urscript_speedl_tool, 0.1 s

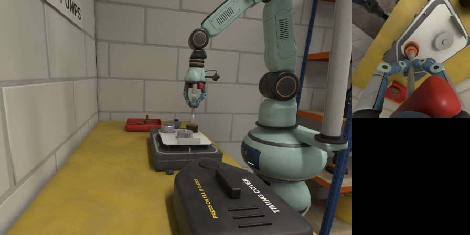R 78 111 811, 0 100 0, -91 0 -41, 6, tips 0 -11 145, 9 5 145, -10 5 146. Base. Camera 1161, 1 21 98, 100 -5 0

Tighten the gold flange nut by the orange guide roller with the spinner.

speedl(in_tool([0.004, 0.000, 0.002, 0.00, 0.01, 2.11]), a=5)
rq_move(246)
set_thumb([0.000, 0.000, 0.000])
set_index([0.000, 0.000, 0.000])
set_middle([0.000, 0.000, 0.000])
set_base([0.000, 0.000, 0.00])
